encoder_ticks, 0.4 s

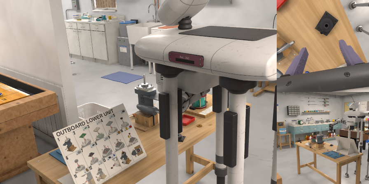R joints 110 107 -93 128 -78 76 123, 507 -267 189, 1 0 -100, -96 27 -1, 70. Torso joints 662. Base. Camera -610 892 858, 73 -60 -33, -65 -75 -7
3295,3269,986,3507,1158,2915,3443,70,662,0,0,2048

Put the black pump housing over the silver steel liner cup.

3278,3208,828,3521,1008,2830,3768,70,661,0,0,2048
